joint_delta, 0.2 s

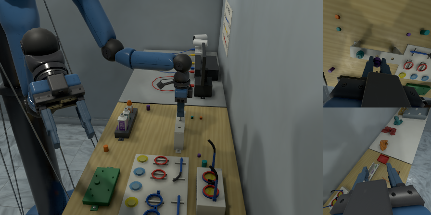R joints 52 3 142 -1 -91 0, 354 -572 444, 49 -65 -58, -80 -60 0, 54. L joints -18 20 75 0 -95 18, 538 66 135, 0 0 -100, 0 -100 0, 23. Torso joints 831. Base. Camera 575 -1009 766, -10 86 -49, 99 11 0

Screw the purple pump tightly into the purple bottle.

L500500578500422508491 B500500500
